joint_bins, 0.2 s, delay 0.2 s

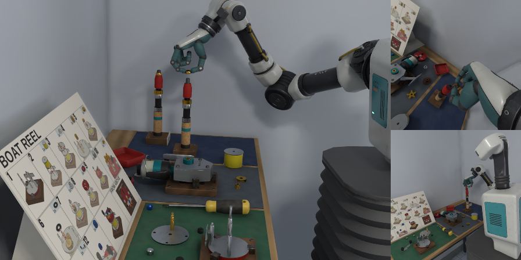R joints 51 50 110 65 -105 23, 519 -376 1049, -1 21 -98, 100 7 0, 6, tips 17 31 107, 18 60 109, 6 44 67, -10 41 60, -21 40 54. Torso joints 246. Base. Camera 564 1038 1334, -5 -95 -31, -100 4 4

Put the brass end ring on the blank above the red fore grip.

117 138 138 133 146 133 0 128 128 128 128 128 128 128 128 128 128 128 128 128 128 128 128 128 128 128
